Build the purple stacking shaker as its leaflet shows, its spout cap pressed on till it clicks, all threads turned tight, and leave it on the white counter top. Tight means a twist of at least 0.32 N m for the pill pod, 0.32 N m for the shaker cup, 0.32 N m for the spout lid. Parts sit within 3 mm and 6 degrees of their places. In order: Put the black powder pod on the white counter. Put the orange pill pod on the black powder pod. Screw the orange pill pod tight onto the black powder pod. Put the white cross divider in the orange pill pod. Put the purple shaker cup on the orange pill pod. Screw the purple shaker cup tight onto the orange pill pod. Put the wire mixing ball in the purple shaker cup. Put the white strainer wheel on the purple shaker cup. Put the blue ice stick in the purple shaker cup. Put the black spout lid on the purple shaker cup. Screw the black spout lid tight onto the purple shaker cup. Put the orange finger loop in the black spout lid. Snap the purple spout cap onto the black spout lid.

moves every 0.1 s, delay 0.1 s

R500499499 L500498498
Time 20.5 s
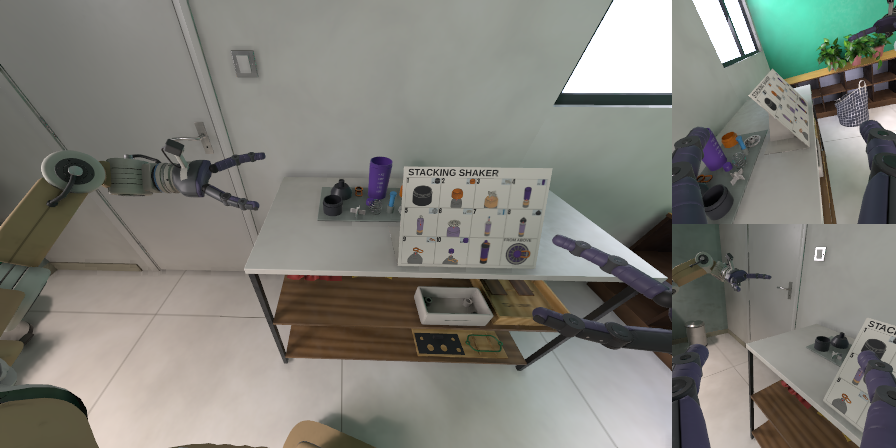C540 R568556292427507568568496574126t500426646i500574647e623585201 L457557355599507512509526404126t500575646i500426647e378567293 E518540

R500496499e502494498 L500495498
R500489498e505483494 L500489498e504493503
R500484498e506476492 L500484498e506489504
R501485498e505476493 L500485499e505489504
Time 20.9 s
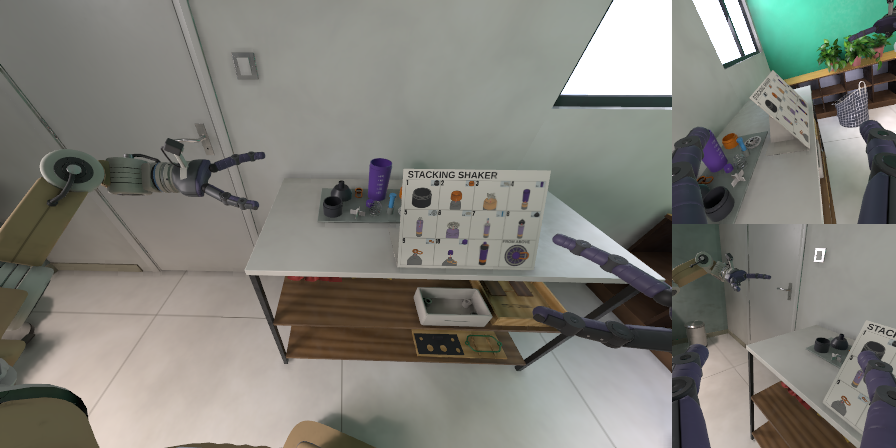C540 R568556292427507568568496574126t500426646i500574647e625582199 L457556355599507512510525404126t500575646i500426647e379568294 E518540

R501491499e504483495 L501490499e504493503
Re503492497 Le503498503
hold
hold
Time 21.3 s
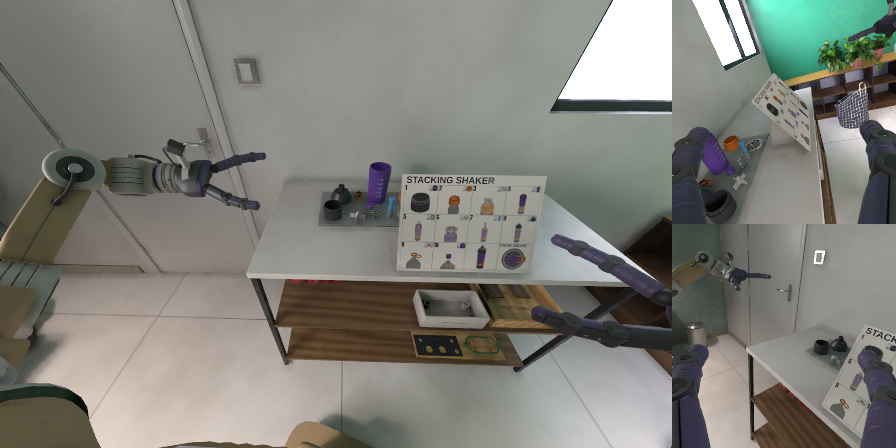C540 R568557293427507568568497574126t500426646i500574647e627580197 L457557355599507512510525404126t500575646i500426647e380569295 E518540

hold
R500498498 L504502496t500493500i500507500
L509507492499499501500t500488500i500512500
L516513488498498501500t500489500i500511500
L522518484497497501500t500499501i500504501
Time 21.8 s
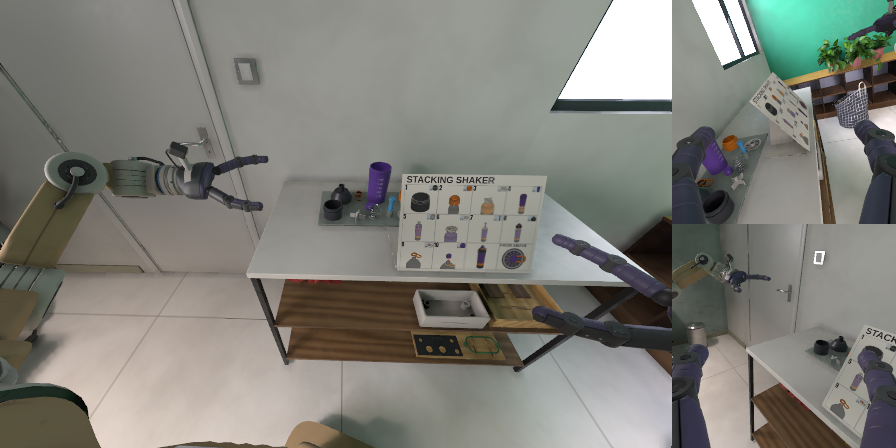C540 R568556293427507568568496574126t500426646i500574647e627580197 L460559354599508513510525404113t500565646i500435647e382574292 E518540

L527522480497496501500t500491502i500516503
L531525478497496501500t500500499i500502499
L533527477496497502500t500500498
L534528477496497502500t500501499i500499499
